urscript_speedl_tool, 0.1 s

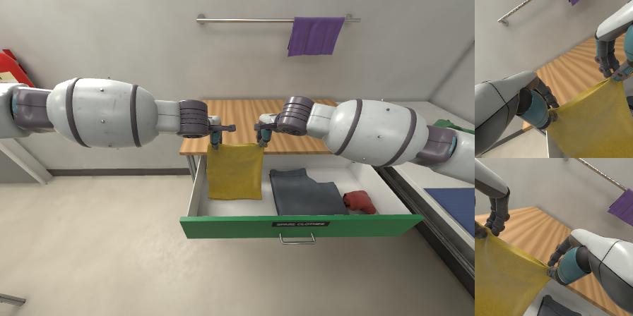R 103 413 558, -9 98 18, -10 -19 98, 0, tips 27 51 152, 32 72 155, 6 67 154. L -80 412 541, 7 98 18, 2 18 -98, 1, tips 17 -50 151, 30 -70 154, 6 -73 155. Base. Head 0 42. Camera 671, 0 67 74, 100 0 0

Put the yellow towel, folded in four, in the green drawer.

speedl(in_tool([-0.009, 0.026, 0.020, -0.23, -0.03, 0.02]), a=5) # right
rq_move(255) # right
set_thumb([0.000, 0.000, 0.000]) # right
set_index([0.000, 0.000, 0.000]) # right
set_middle([0.000, 0.000, 0.000]) # right
speedl(in_tool([0.006, -0.026, 0.027, 0.15, 0.00, 0.03]), a=5) # left
rq_move(255) # left
set_thumb([0.000, 0.000, 0.000]) # left
set_index([0.000, 0.000, 0.000]) # left
set_middle([0.000, 0.000, 0.000]) # left
set_base([0.000, 0.000, 0.00])
set_head([0.00, 0.00])
